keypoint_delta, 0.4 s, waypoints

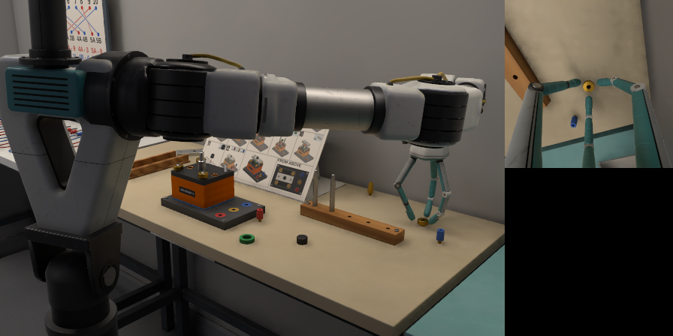R 395 508 1200, 0 100 -1, 100 0 -6, 37, tips 0 -25 199, 22 12 199, -22 12 199. Base. Camera 532, 0 31 95, 100 1 0

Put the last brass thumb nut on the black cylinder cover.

R500510500522501499478501502t500513500i490494500m510494500 B500500500
